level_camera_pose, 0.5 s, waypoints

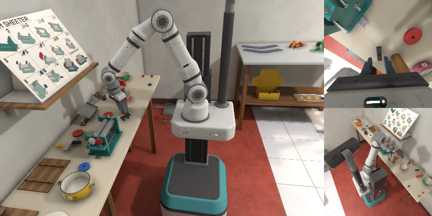R -262 635 1078, 15 98 13, -67 0 74, 34. Base. Camera 713, -3 51 86, 100 6 0
R435659520515598513433500574034 B500500500

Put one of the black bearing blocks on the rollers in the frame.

R435671523517598514434501575034
